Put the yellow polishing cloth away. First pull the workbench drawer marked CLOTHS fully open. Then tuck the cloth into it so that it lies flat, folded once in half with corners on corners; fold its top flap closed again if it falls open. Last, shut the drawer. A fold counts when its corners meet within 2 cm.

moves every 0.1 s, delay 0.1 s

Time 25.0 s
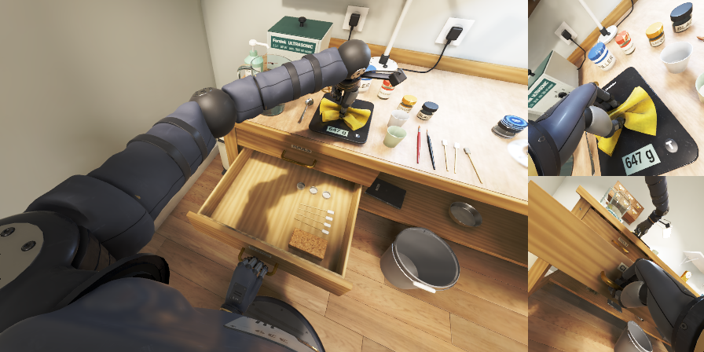C552 R492661297529571565528429565000t515547622i521552626m504546623r488547620l473557610e545632220 L562597392501600502458502409004t515465623i523446625m506445624r490460561l479461556e476561340

Lt501496499i500503499m500503499l500500498
L499504498t500497499r500499497l500499498
Lt500497500i500502500
L499504498t500498500m500502500r499498500
Lt500499500r499499501l500500501
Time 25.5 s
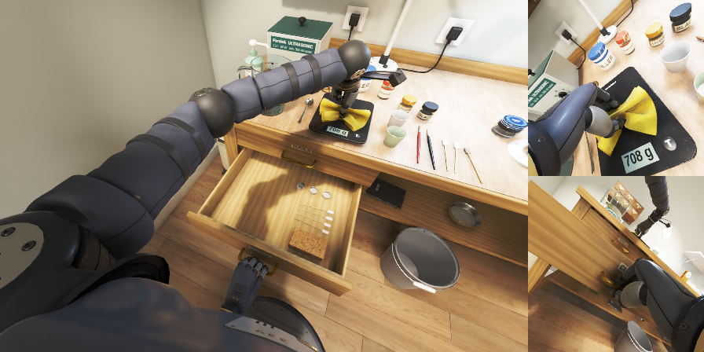C552 R492661297529571565528429565000t515547622i521552626m504546623r488547620l472557609e545632220 L561597391501600502458502409004t515466624i523447625m506446625r490459558l479460553e475562340

Lr500500502l500500502
L499504499t500499500r500501503l500500502
Lt500499500r500501503l501501502
Li500501500r500501503l501501502
Lt500499500m500501500l501501502
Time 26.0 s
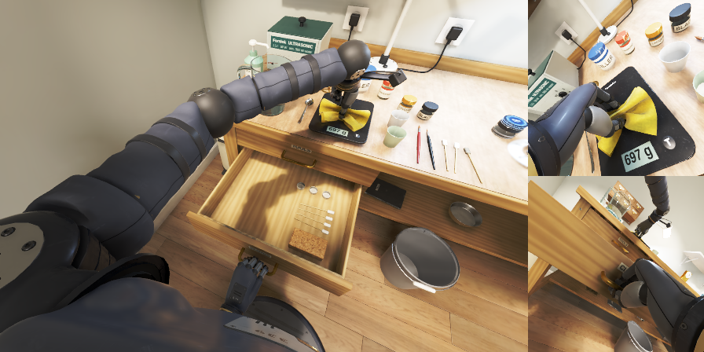C552 R492661297529571565528429565000t515547622i521552626m504546623r488547620l472557609e545632220 L561597391501600502458502409005t515466624i523447625m506446625r490459561l479460555e475562340

Lt500500501r500500502l500500502
L500500500500500500500
L500499500t500499500r500500502l500500501
L499498499500500501500i500502500m500502500
Rl501499500 L498490497
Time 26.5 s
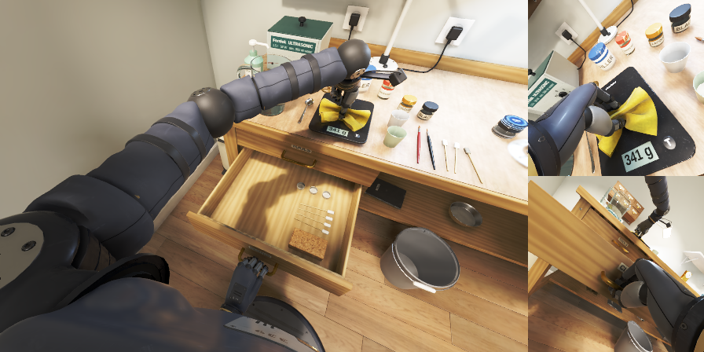C552 R492661297529571565528429565000t515547622i521552626m504546623r488547620l472557609e545632219 L561596391501600502458502409005t515467625i524447626m506446626r490459564l479461558e475562340

L498479495m500503499l500500501
L498472495i500502499
L498471495t500497499
L499475496
L499484497499500500500
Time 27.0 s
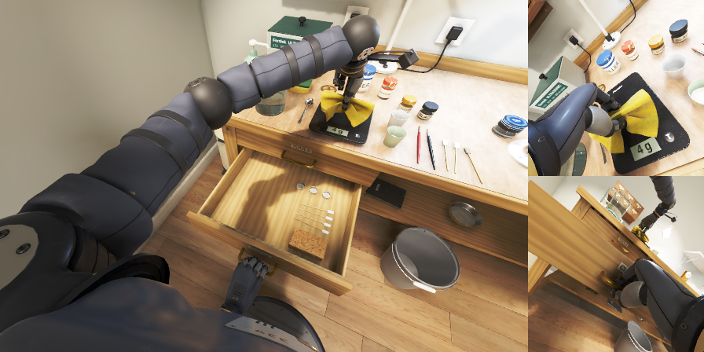C552 R492661297529571565528429565000t515547622i521552626m504546623r488547620l473557609e545632219 L560584388501600502458502409005t515467625i524448625m506447626r490459565l478461559e474556341

L500492498
hold
L500499500
Rl500498499
hold
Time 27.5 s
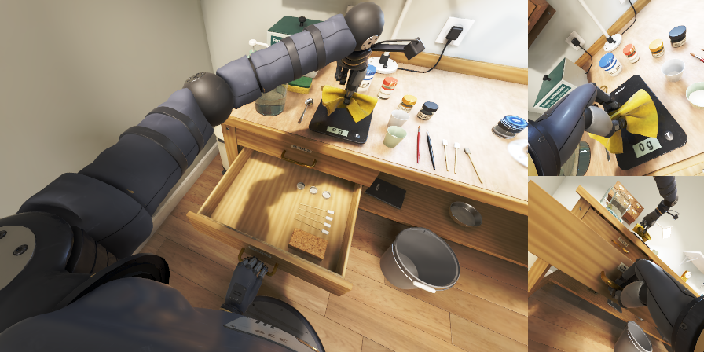C552 R492661297529571565528429565000t515547622i521552626m504546623r488547620l472557609e545632219 L560581388501600501458501409005t515467624i524448625m506447626r490459565l478461559e475555341

hold
Rl500499500
L499500498
L494500494
L486499489
Rl501498500 L474499480e470503507
L465499472
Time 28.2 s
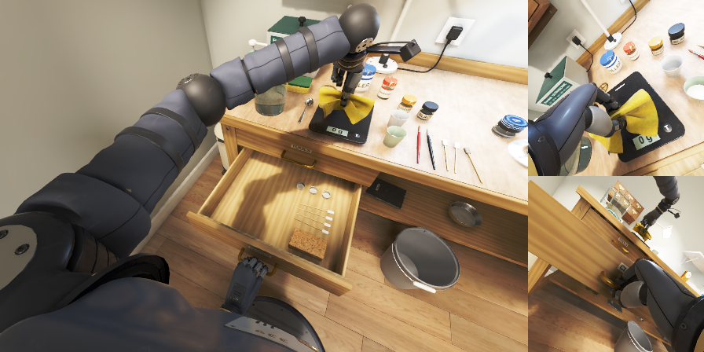C552 R492661297529571565528429565000t515547622i521552626m504546623r488547620l472557609e545632219 L556581385501600501458501409005t515467624i524448625m506447626r490459565l478461559e471556342

L460499468
Rl500497499 L459499466
L458499465499499501500
L457500465
L457503466
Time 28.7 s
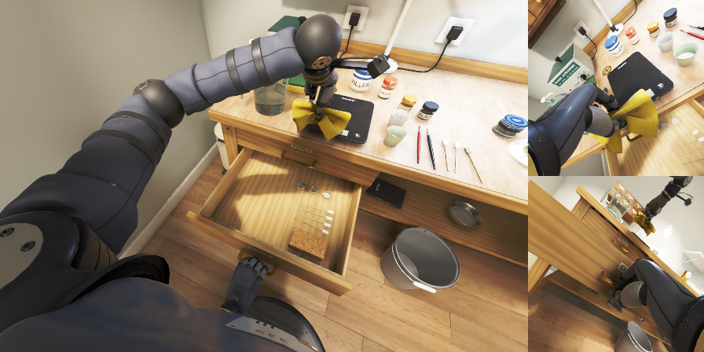C552 R492661297529571565528429565000t515547622i521552626m504546623r488547620l472556610e545632219 L534581367501600502459502409005t515467624i524448625m506447626r490459565l478461559e449559344

L458508467e461506493
L459514468e460506491
L461521469e460509488
L464529472e460512486
L468534476
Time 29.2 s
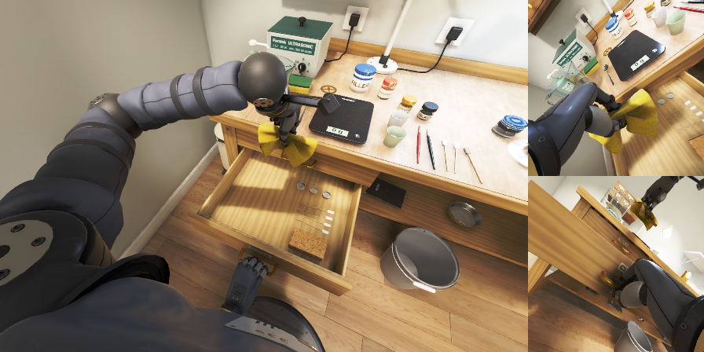C552 R492662297529571565528429565000t515547622i521552626m504546623r488547620l472556610e545632220 L511590349501600502459502409005t515467624i524448625m506447626r490459565l478461559e424565338

L472541480
L476545483
L480548487
L484550490500499500500
L485551491
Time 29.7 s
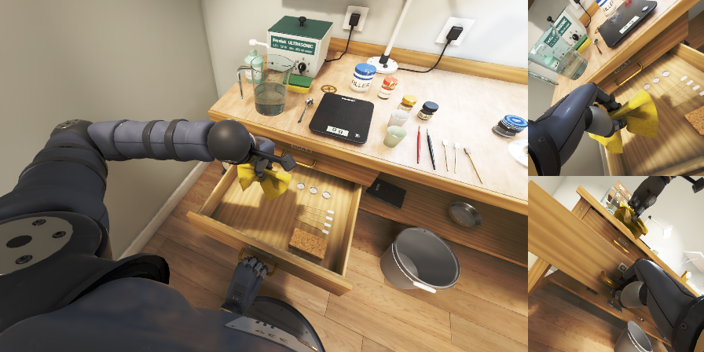C552 R492661297529571565528429565000t515547622i521552626m504546623r488547620l472556610e545632219 L500611341500600501459501409005t515467624i524448625m506447626r490459565l478461559e410572330

L486551491e483512483
L486551492
Rl501498499 L486550492
L487545493
L490538494
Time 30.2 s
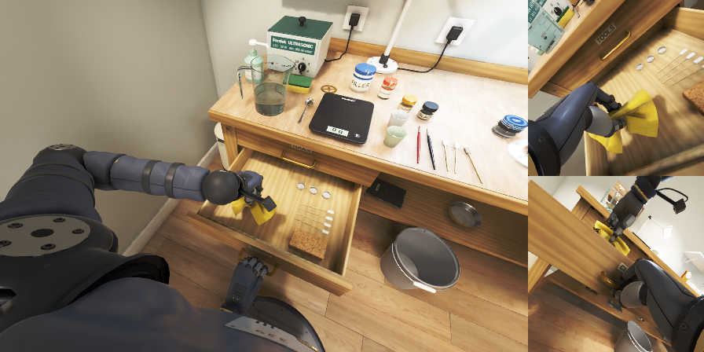C552 R492661297529571565528429565000t515547622i521552626m504546623r488547620l472557609e545632219 L492641336500600501459501409005t515467624i524448625m506447626r490459565l478461559e401581319

L493531496
Rl501499500 L496526496
L498524497e501507497
L498524498e503507498
Rt503520490l500498499 L499523499e504508498
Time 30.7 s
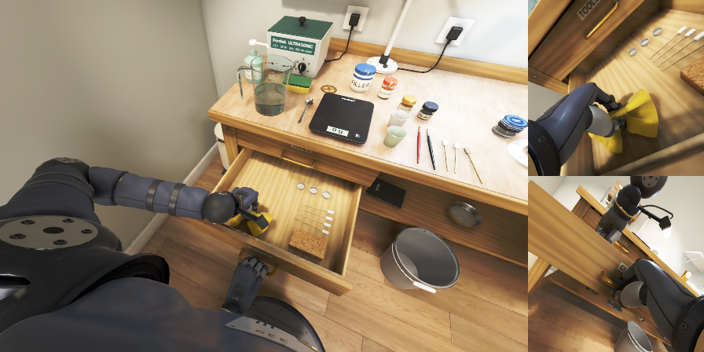C552 R492661297529571565528429565000t515547622i521552626m504546623r488547620l473557610e545632219 L489654335500600501459501409005t515467624i524448625m506447626r490459565l478461559e400585316

L499521498
L500515499
L500509499
hold
L500501500
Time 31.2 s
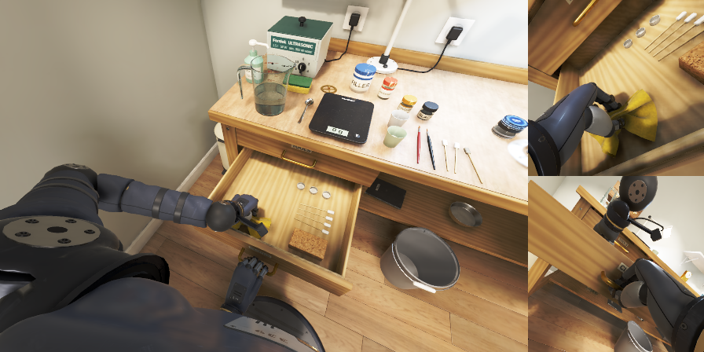C552 R492661297529571565528429565000t515547622i521552626m504546623r488547620l472557609e545632220 L489662334500600501459501409004t515467624i524448625m506447626r490459565l478461559e402588315

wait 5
L500502500
hold
hold
Ri498479490
hold
hold
L500502501t500498500i500500501m500500501
L500502502t500511502i502486503m501486503r500500501
L501502503t500531502i503467504m501461504
L501502503t500541499i500454500m500449500l501500501
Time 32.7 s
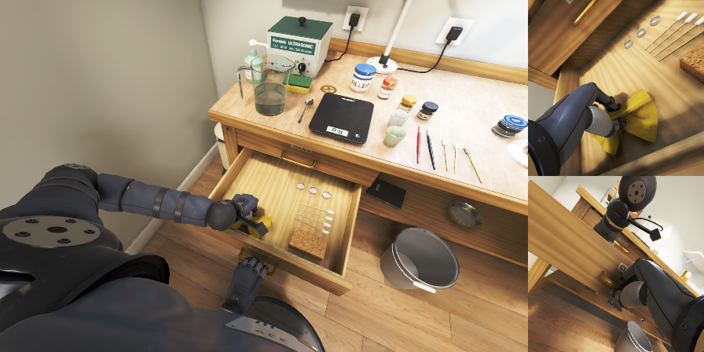C552 R492661298529571565528429565000t515547622i521552626m504546623r488547620l472557609e545632220 L489662335501600501459502409025t515477627i525439628m507436628r490460566l478461559e402588315

Rl500499500 L501504502t501537496i500457496m499456497
L500505503t501527492i496469493m498467493
L501503503t501513496i496475491m498480494
Rl501498499 L501502503t500507497i497480491m499494498
L502501503t500497501i499486493m500505502
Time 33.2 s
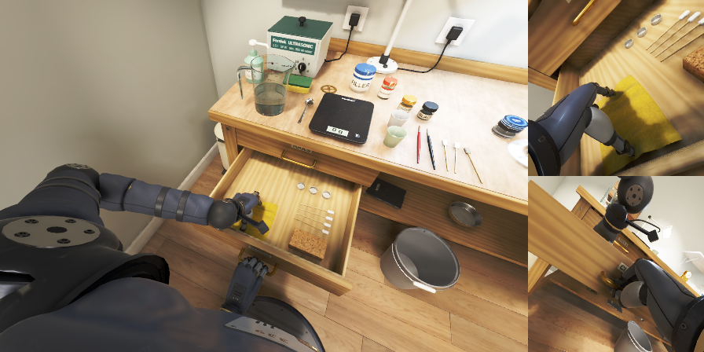C552 R492661297529571565528429565000t515547622i521552626m504546623r488547620l472557609e545632219 L490663336501600501460501409096t516518621i522390622m505385622r490459566l479461560e402589315

L502500503t499494502i502504502m501508503
Rl500499500 L501499503t499493503i502508504m501506503
L501500502t500494502i502508503m501504501
L501501502i501505502
L501501503t500496501
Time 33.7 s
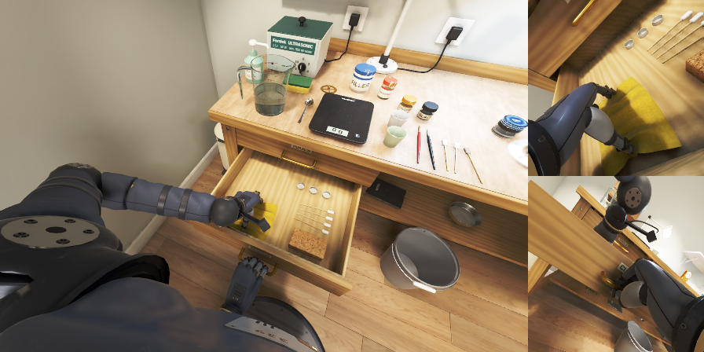C552 R492661297529571565528429565000t515547622i521552626m504546623r488547620l472557609e545632220 L491663338500600501460501409096t515513623i523393624m506393625r490459566l479461560e403589316

L501501503
L501501503
L501501503t501497501m500500501
L501501503
L501501503
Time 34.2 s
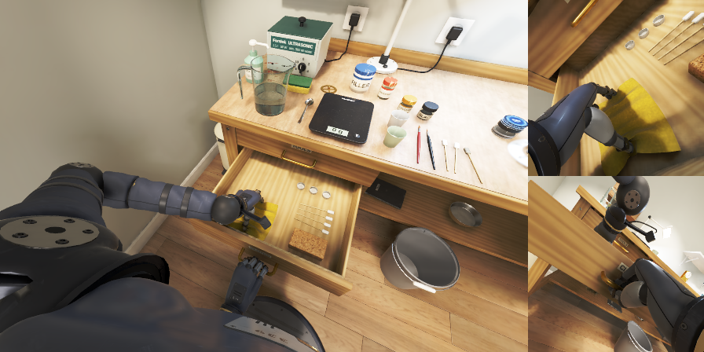C552 R492661297529571565528429565000t515547622i521552626m504546623r488547620l472557609e545632220 L491663339500600501459501409096t515512623i524394624m507394625r490459566l479461560e404589316

L501501503
L501501503
L502501503m499499500
L502501503t501497500
L501501503m499499499
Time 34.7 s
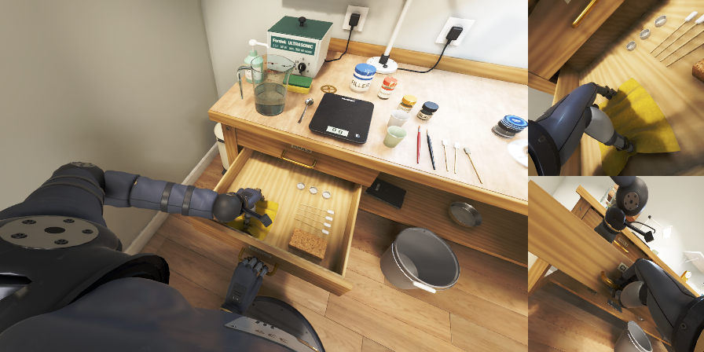C552 R492661297529571565528429565000t515547622i521552626m504546623r488547620l472557609e545632220 L492663341500600501460501409096t515511623i524394624m506394626r490459566l479461560e404589317

L501501503m500499499
L502501503
L502501502
L501501502
L501501503
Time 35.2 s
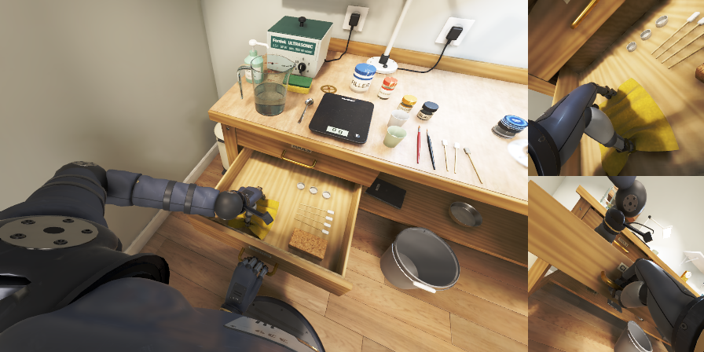C552 R492661297529571565528429565000t515547622i521552626m504546623r488547620l472557609e545632220 L492663342500600501460501409096t516510623i524394624m506393625r490459566l479461560e405589317

L501501503t500498501
L501501503
L501501503
L501501503t500497500
L502501503500500500500m501500501
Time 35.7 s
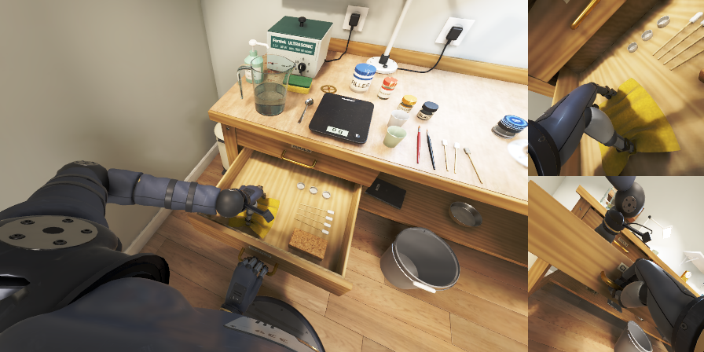C552 R492661297529571565528429565000t515547622i521552626m504546623r488547620l472557609e545632220 L493663344500600501460501409096t516511623i524394624m506393625r490459566l479461560e406589318

L502500505499500501500
L503499507498500501500t500497501
L503500508t500500501
L504500508t500502501
L503500507499500501500t500503500
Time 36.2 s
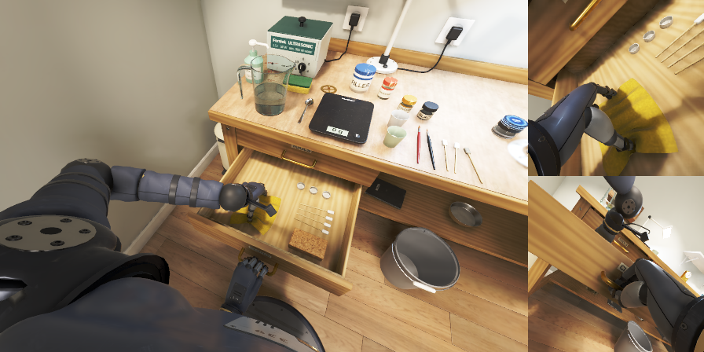C552 R492661297529571565528429565000t515547622i521552626m504546623r488547620l472557609e545632220 L495663347499600499460499409096t516509624i524394624m507394626r490459566l479461560e408589320

L503501506t500503500
L502501504m499500500
hold
Lm499499499
hold
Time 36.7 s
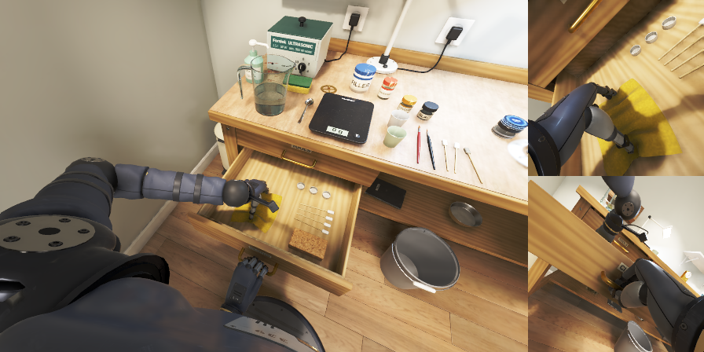C552 R492661297529571565528429565000t515547622i521552626m504546623r488547620l472557609e545632220 L495663349499600498460498409096t516512623i524394624m506394625r490459566l479461560e409589320

L499500500
L499495500m500499500
L500488500
L500477500e496488505
L499467500m500501500e494483506
L496460501
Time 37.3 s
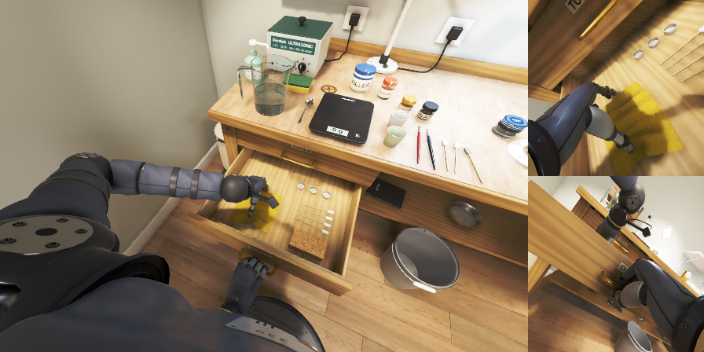C552 R492661297529571565528429565000t515547622i521552626m504546623r488547620l472557609e545632219 L495656349499600498460498409096t516512623i524394624m506393625r490459566l479461560e408586321

L492457502500500499500
L485454505501500499500
L477454507
L467462510
L459472513
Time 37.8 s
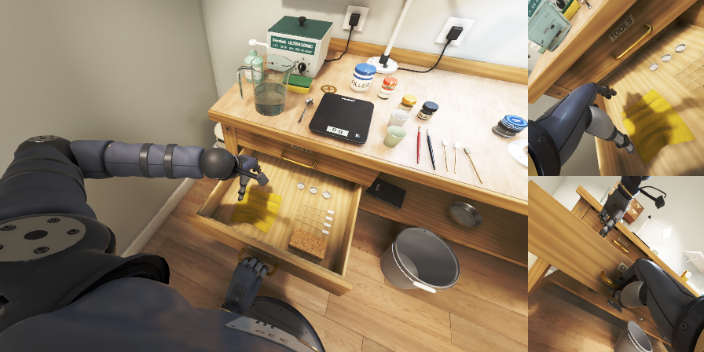C552 R492661297529571565528429565000t515547622i521552626m504546623r488547620l472557609e545632219 L485631352500600499460499408096t516512623i524394624m506394625r490459566l479461560e395571318

L453482515
L451488515
L452492515
L455493514
L466495510501500500500
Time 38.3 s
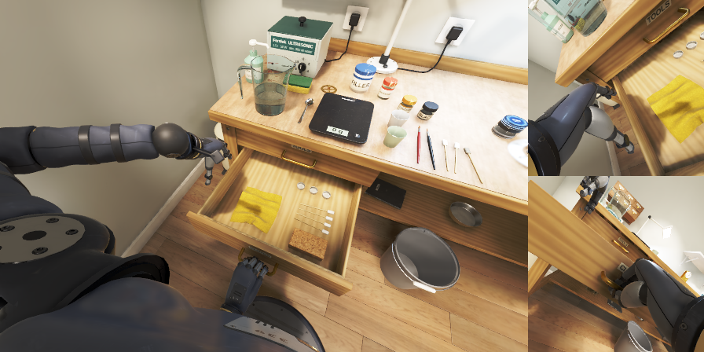C552 R492661297529571565528429565000t515547622i521552626m504546623r488547620l472557609e545632219 L462625359500600499460499409096t516512623i524394624m506394625r490459566l479461560e382557306

L479497507
L491499503
hold
hold
hold
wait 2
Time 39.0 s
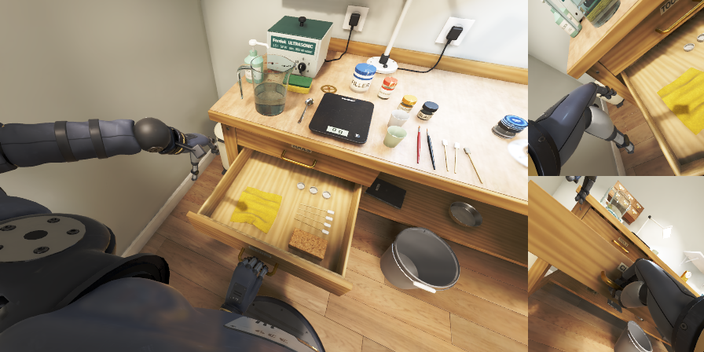C552 R492661297529571565528429565000t515547622i521552626m504546623r488547620l472557609e545632219 L454624362500600500460500409096t516512623i524394624m506394625r490459566l479461560e378551299

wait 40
R503499505
R506499514499500500500
R513499528l500498499
R518499540499500501500
R521499547499500501500
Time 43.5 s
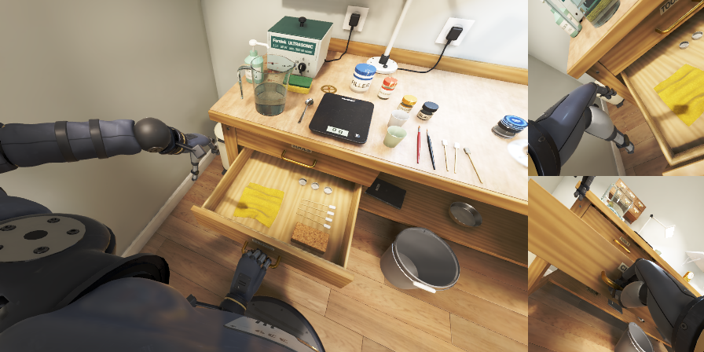C552 R495662305529571564528430566000t514547622i521552626m504546623r488547620l472556609e546632222 L454624362500600500460500408096t516512623i524394624m506394625r490459566l479461560e378551300

R522498549498500501500e514496534
R522498550498500501500e516493540 L500500500
R523498550498500501500l501500500e516490541
R522498550e513488539
R522498549499500501500e512486540
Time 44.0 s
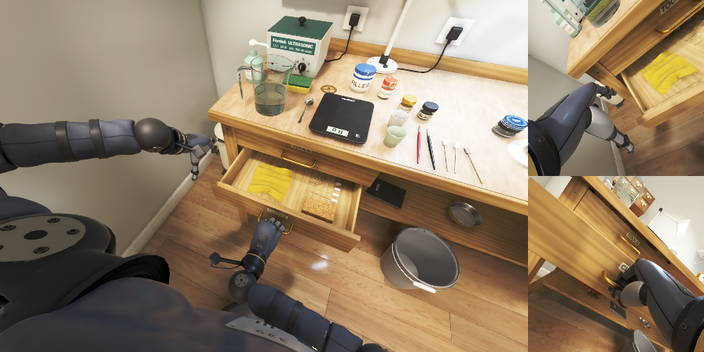C552 R506662331527574562529432568000t514547622i521552626m504546623r488547620l473556609e553629239 L454624362500600500460500409096t516512623i524394624m506394625r490459566l479461560e378551299

R522498548498500501500e511484538
R521498548498501501500e507484534
R520498546498501502500l499500500e506482534
R518498541498500502500e504482529
R515498534e501485521
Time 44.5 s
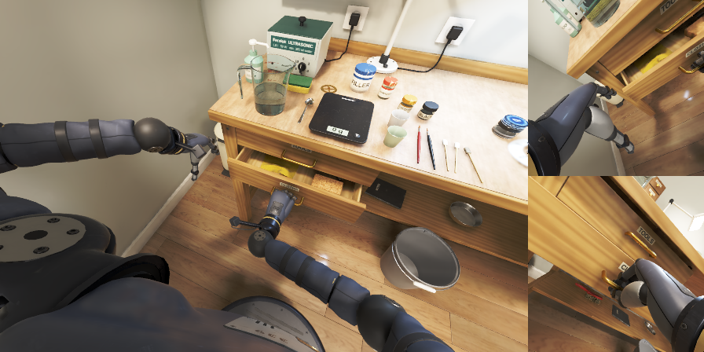C552 R518662358526576559531435570000t514547622i521552626m504546623r488547620l472557609e558618262 L454624362500600500460500408096t516512623i524394624m506394625r490459566l479461560e378551299

R512498527l500499500
R510498523
R509498520t504521489
R507498515
R504498509e500493509
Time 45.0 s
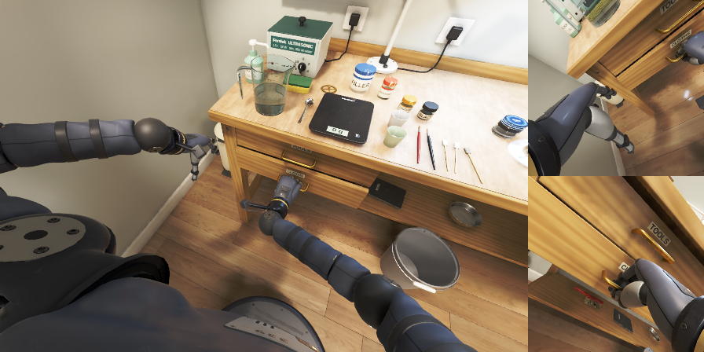C552 R523662369526576559531435570000t514547622i521552626m504546623r488547620l472556609e556615267 L454624362500600500460500408096t516512623i524394624m506394625r490459566l479461560e378551299

R502499504
hold
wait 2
Rl501499500
Re503496505
R499498500e505491510
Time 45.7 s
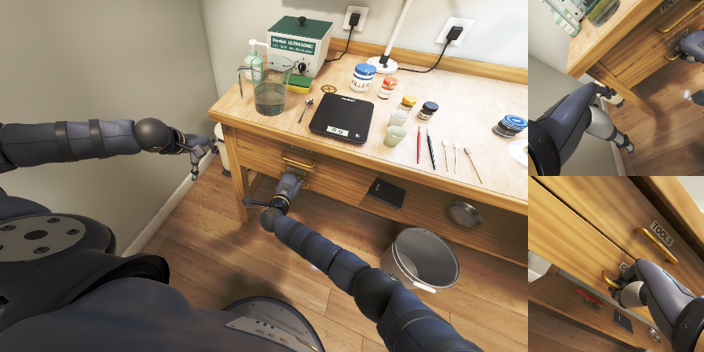C552 R524662371526576559531435570000t514547622i521552626m504546623r488547620l472557609e557612270 L454624362500600500460500408096t516512623i524394624m506394625r490459566l479461560e378551299

Re506488512
Rl500499500e505488512
R500498500e504489511
R501498502
R501498504l500498499
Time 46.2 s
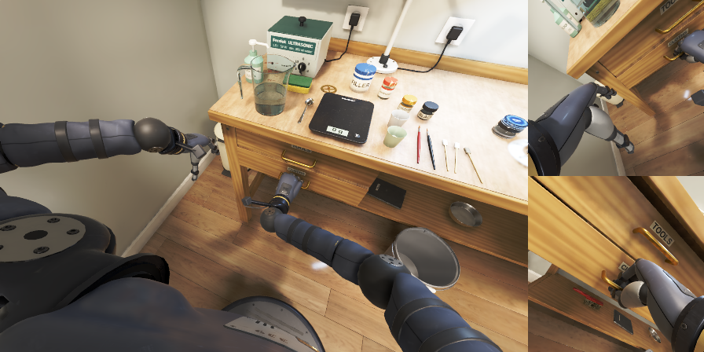C552 R524662371526576559531435570000t514547622i521552626m504546623r488547620l472556610e559607275 L454624362500600500460500408096t516512623i524394624m506394625r490459566l479461560e378551299

R502498505
R502498505
R502498504l500499500
R502498504
R502498505
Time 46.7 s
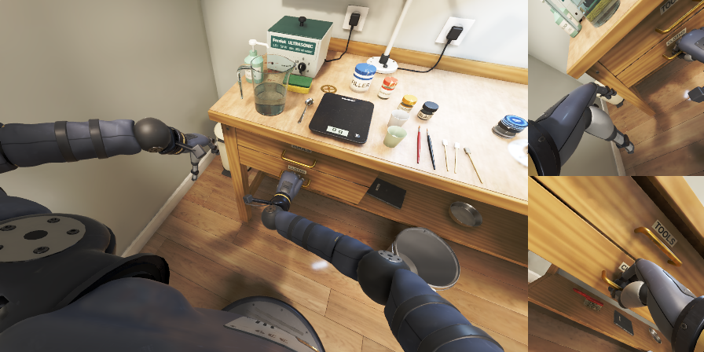C552 R525662373526576559531436570000t514547622i521551626m504546623r488547620l472555609e558606276 L454624362500600500460500408096t516512623i524394624m506394625r490459566l479461560e378551299

R500500500t504522489i498482492l501498500
R500499499
hold
Rl501498499
hold
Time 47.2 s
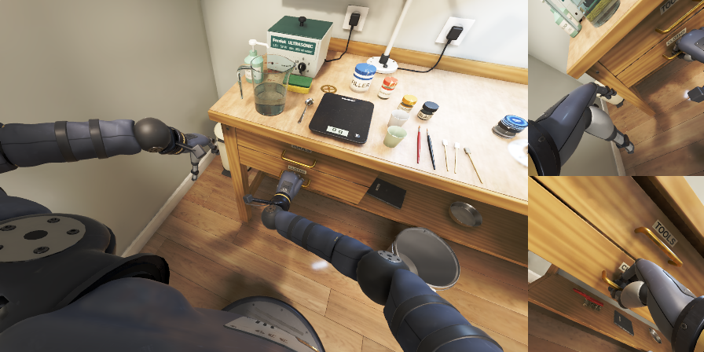C552 R525662373526576559531435570000t514547622i521551626m504546623r488547620l472554609e558607276 L454624362500600500460500408096t516512623i524394624m506394625r490459566l479461560e378551299

Rl500498499
hold
Rt502514494i498488495m501497499l500499500
Rt501503499i500497499m500499500l501500500
Rt500499500i500501500m500501500r500501500l500501500
Rt500498500i501503500m499503500r500503500l500502500
Rt499497500i500505501m500505500r500504500l500502500
Rt499494500i500505499m500508500r500508501l500506500
Rt499480502i500512499m499515502r500512501l499512500
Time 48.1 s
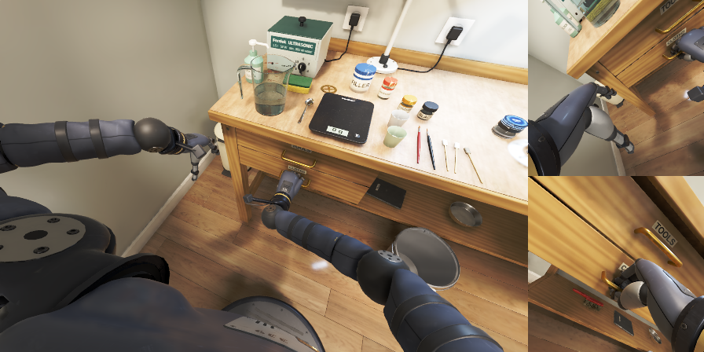C552 R525661373526576559531435570000t516544622i522557627m504548623r488551620l472557609e558606276 L454624362500600500460500408096t516512623i524394624m506394625r490459566l479461560e378551299

Rt499480502i499510499m500518503r500516501l500512500
Rt500488501i499509499m500513501r500512501
Rt501496501r500508501l501504500
Ri500502500m500512502l500502500
Rm500514503
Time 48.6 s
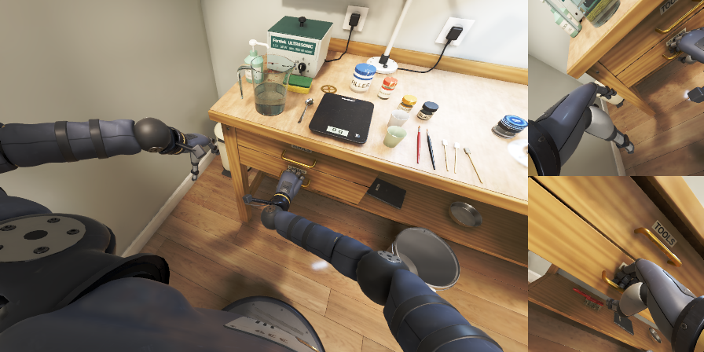C552 R525662373526577559531436570024t515525624i521568625m504561623r488567621l473570609e558607276 L454624362500600500460500408096t516512623i524394624m506394625r490459566l479461560e378551300

R501498501t500499500i500502500m501516503r500504501l500502500
R500494498m501517503r500504501
R499488494i500501500m501517503r500502500e510504495
R496482486t500499500m500515502e515507491
R491478477t500494500i500505500m500516501r500505500l500506500
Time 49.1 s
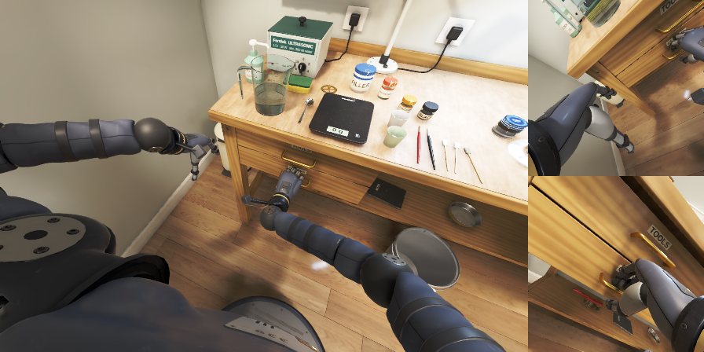C552 R523657369526576559531435570035t515524624i521570625m505578626r488571622l473572609e561608274 L454624362500600500460500409096t516512623i524394624m506394625r490459566l479461560e378551299

R486479468t500486500i500514500m499512499r500512500l500514500
R484483465t500485500i500515500m499506499r500512500l500514500e508513485
R488489472i500510500m499500500r500510500e502514484
R493495482e500510488
R497498492m500498500l500501500
